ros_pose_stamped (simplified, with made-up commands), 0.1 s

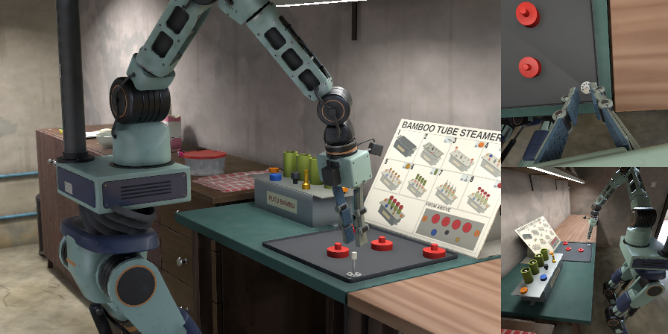R 332 -388 874, 22 3 -97, 15 -99 0, 23. Base. Camera -650 -1540 1283, 53 83 -17, 84 -54 -1
pose: {position: {x: 0.3324, y: -0.3882, z: 0.8744}, orientation: {x: -0.991, y: -0.072, z: -0.112, w: 0.009}}
gripper: {position: 0.0228}
base: {forward: 0.0000, left: 0.0000, turn_left: 0.000}

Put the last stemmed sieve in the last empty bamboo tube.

pose: {position: {x: 0.3324, y: -0.3882, z: 0.8674}, orientation: {x: -0.991, y: -0.072, z: -0.112, w: 0.009}}
base: {forward: -0.0001, left: 0.0001, turn_left: 0.000}
